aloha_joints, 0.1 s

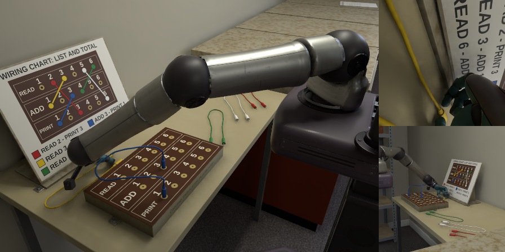R joints -50 92 -36 48 -23 53 57, 644 191 1, -11 -70 -71, 99 -15 0, 7, tips 17 31 106, 18 63 107, 7 43 74, -10 40 66, -21 39 59. Torso joints 794. Base. Camera 4 734 612, 44 -73 -52, -85 -52 0
[-0.865, 1.602, -0.628, 0.839, -0.410, 0.925, 0.991, 0.08, 0.017, 0.031, 0.106, 0.018, 0.063, 0.107, 0.007, 0.043, 0.074, -0.010, 0.040, 0.066, -0.021, 0.039, 0.059, 0.794, 0.000, 0.000, 0.000]

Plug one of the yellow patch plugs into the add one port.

[-0.859, 1.620, -0.626, 0.818, -0.408, 0.930, 0.994, 0.01, 0.017, 0.036, 0.107, 0.018, 0.059, 0.108, 0.007, 0.043, 0.074, -0.010, 0.040, 0.066, -0.021, 0.039, 0.059, 0.794, 0.000, 0.000, 0.000]
